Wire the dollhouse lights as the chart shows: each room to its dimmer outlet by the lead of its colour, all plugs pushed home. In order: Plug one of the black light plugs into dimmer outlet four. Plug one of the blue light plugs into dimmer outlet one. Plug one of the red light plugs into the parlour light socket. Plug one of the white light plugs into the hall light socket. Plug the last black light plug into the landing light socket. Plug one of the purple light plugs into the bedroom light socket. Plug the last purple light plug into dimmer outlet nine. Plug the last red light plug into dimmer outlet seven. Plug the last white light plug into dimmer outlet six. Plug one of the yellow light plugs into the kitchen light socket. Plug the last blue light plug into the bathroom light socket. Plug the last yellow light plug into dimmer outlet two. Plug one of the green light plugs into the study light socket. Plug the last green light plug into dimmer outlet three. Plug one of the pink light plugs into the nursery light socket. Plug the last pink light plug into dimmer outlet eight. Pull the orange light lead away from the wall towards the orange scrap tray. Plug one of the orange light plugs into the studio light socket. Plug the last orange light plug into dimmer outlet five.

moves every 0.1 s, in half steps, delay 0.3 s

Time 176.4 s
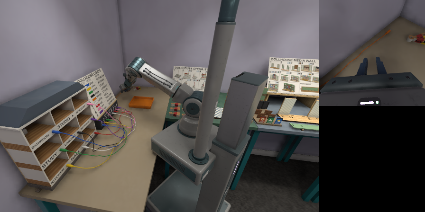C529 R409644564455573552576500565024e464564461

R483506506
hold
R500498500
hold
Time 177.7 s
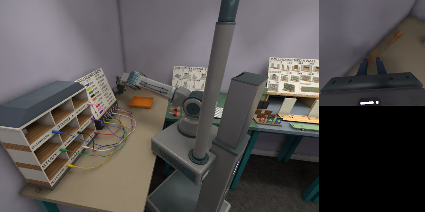C529 R396652566458572554579499562024e461580462

R498510501
hold
hold
hold
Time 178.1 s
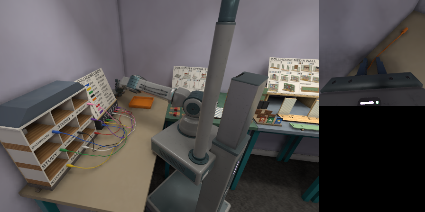C529 R394657566458572555579499562024e461585463

R500502500500500500475
hold
hold
hold
hold
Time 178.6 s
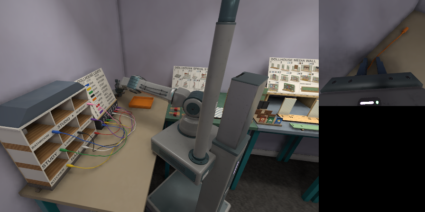C529 R394657565457572554579500562001e461584463

hold
hold
R506496504
R513488505
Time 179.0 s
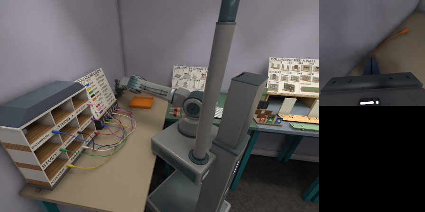C529 R394657566457572554579500562001e461584463

R521474508
R531462510
R542452518501502502500
R550448523501504502500
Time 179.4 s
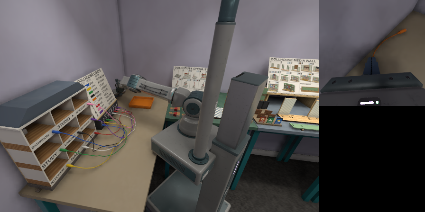C529 R396655567458572555579499562001e461581463

R557444528501506502500
R564442532500506500500
R569440534501506502500
R569440534503506501500
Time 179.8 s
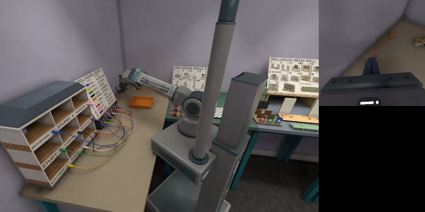C529 R406644571458572556580500560001e464571463

R569440534503506501500
R566438533503506501500
R564434532503506501500
R564432532503508501500
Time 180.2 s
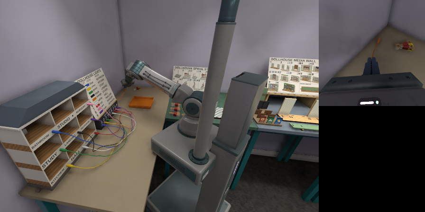C529 R419632578460570559582500557001e468560465

R563430530
R562432529501506502500
R560428529501508502500
R560430529503508501500
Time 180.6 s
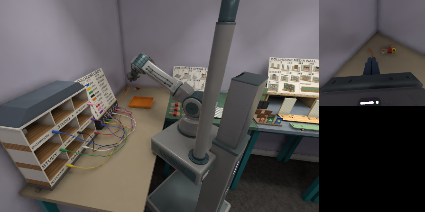C529 R432619584462569561585500553001e473552467

R557430528503506501500
R558428526503506501500
R558426524503506501500
R553422519503506501500
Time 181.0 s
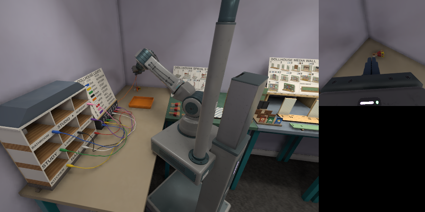C529 R444605590464568564587500549001e478545468

R550420517503506501500
R549418515503506501500
R550418512503506501500
R546418509503506501500
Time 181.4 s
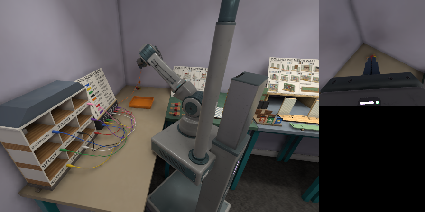C529 R455589594466567567589500545001e483540469

R546420509503506501500
R542428509501506502500
R533444509500504500500
R520462506500504500500
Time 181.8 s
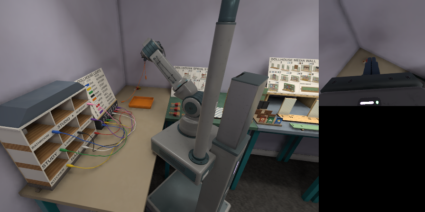C529 R464573597469565569591500541001e488535468

R508482503
R503494501
hold
hold
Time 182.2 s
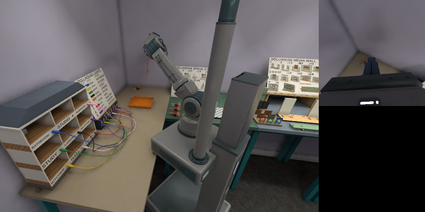C529 R469564598470565570592500539001e490533470

hold
hold
hold
R497500499
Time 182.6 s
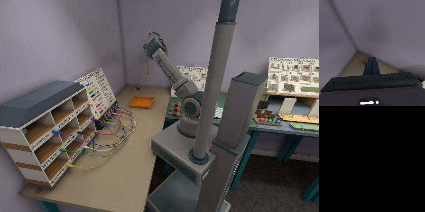C529 R469564598470565570592500539001e490533470

hold
hold
hold
hold
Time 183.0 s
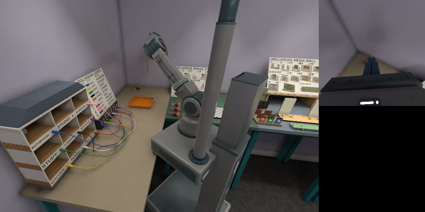C529 R469565598470565570592500539001e490533469

hold
hold
hold
hold
